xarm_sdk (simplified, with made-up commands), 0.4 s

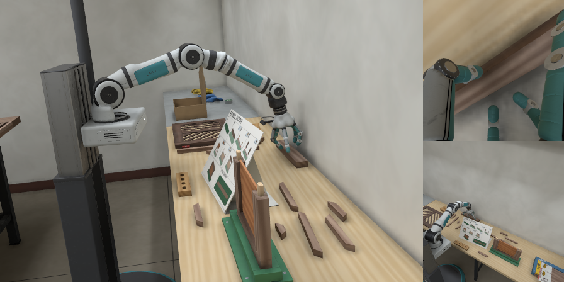R 794 190 61, 22 2 -97, 97 11 22, 63, tips 0 -39 145, 111 -36 131, 24 33 146, -24 32 146, -112 -36 130. Base. Camera 469 -1727 644, -1 96 -27, 100 -1 -8
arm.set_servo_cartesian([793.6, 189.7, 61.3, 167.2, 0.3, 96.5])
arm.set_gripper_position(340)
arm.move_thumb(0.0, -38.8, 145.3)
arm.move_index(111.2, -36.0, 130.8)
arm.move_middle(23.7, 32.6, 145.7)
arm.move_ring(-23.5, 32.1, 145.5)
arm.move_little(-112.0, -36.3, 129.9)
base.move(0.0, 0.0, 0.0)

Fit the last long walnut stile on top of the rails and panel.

arm.set_servo_cartesian([798.2, 202.8, 35.0, 167.0, 0.2, 96.5])
arm.set_gripper_position(361)
arm.move_thumb(0.0, -41.8, 146.3)
arm.move_index(112.9, -36.2, 129.2)
arm.move_middle(24.7, 33.6, 146.7)
arm.move_ring(-23.8, 32.9, 146.3)
arm.move_little(-113.6, -37.0, 128.5)
base.move(0.0, -0.1, 0.0)
